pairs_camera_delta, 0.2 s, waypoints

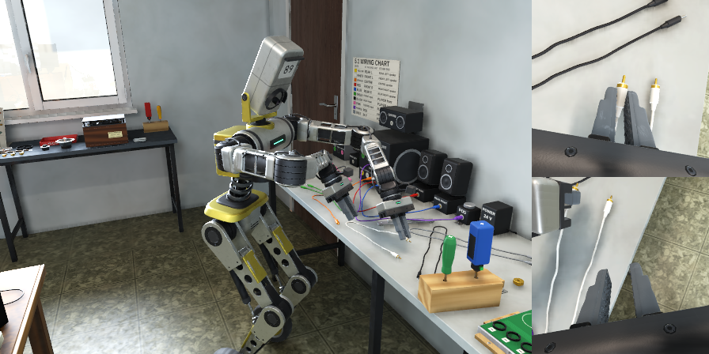R 287 127 1385, 48 87 -7, -61 28 -74, 23. L 455 192 1362, 25 94 -24, -92 16 -35, 10. Base. Camera 698, -4 -94 -33

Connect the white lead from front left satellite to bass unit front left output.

R: position x=+64 y=+26 z=-14 rotation rx=+0.7 ry=+15.8 rz=+5.7 | L: position x=+44 y=-64 z=+44 rotation rx=+0.4 ry=+13.0 rz=+4.8 grip=-10 | base forward=+0 left=+0 turn_left=+0.0
